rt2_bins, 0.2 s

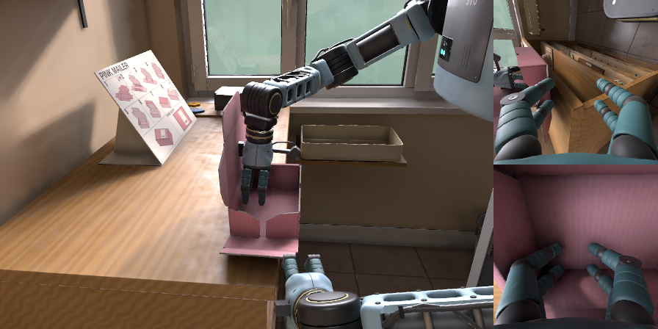R 485 -32 759, 8 0 -100, 1 100 0, 36, tips 19 -26 131, 19 26 131, -19 26 131, -19 -26 131. L 383 259 742, 13 -83 -55, -8 54 -84, 59, tips 18 37 131, 19 -38 131, -19 -43 130, -19 37 131. Base. Camera 397 731 1181, 13 -90 -41, -99 -13 -3

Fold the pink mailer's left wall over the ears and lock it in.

0 128 128 128 128 128 128 151 128 128 128 128 128 128 128 128 128 128 128 128 128 115 146 129 128 121 119 128 128 128 128 128 128 128 129 129 128 128 128 128 128 128
